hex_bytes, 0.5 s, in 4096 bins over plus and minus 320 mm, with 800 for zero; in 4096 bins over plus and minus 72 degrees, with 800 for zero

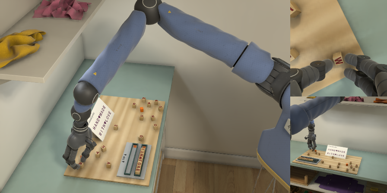R -269 1077 1083, -12 99 1, -67 -7 -74, 21, tips 0 -22 176, 15 21 178, -15 22 178. Base. Camera 1920, 0 57 82, 100 -1 0

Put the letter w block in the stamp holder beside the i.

8047FA82A800800800F0D80080A7FA8007F07FC8007F07FA800800800
